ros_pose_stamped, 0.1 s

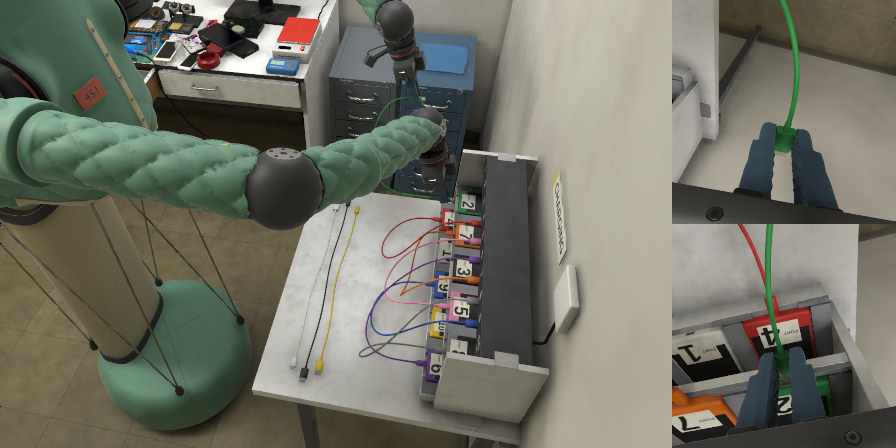R 861 160 126, 31 1 -95, -3 100 0, 11. L 751 393 236, 31 0 -95, -3 100 0, 15. Base. Camera 842 -772 1080, -17 63 -76, 97 23 -3
right_pose: {position: {x: 0.8609, y: 0.1596, z: 0.1261}, orientation: {x: -0.016, y: 0.988, z: 0.003, w: 0.155}}
right_gripper: {position: 0.0107}
left_pose: {position: {x: 0.7510, y: 0.3929, z: 0.2357}, orientation: {x: -0.015, y: 0.988, z: 0.000, w: 0.156}}
left_gripper: {position: 0.0147}
base: {forward: 0.0000, left: 0.0000, turn_left: 0.000}

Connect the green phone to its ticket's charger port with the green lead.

right_pose: {position: {x: 0.8612, y: 0.1604, z: 0.1231}, orientation: {x: -0.016, y: 0.988, z: 0.003, w: 0.155}}
right_gripper: {position: 0.0000}
left_pose: {position: {x: 0.7508, y: 0.3933, z: 0.2356}, orientation: {x: -0.016, y: 0.988, z: 0.000, w: 0.156}}
left_gripper: {position: 0.0000}
base: {forward: -0.0001, left: 0.0000, turn_left: 0.000}
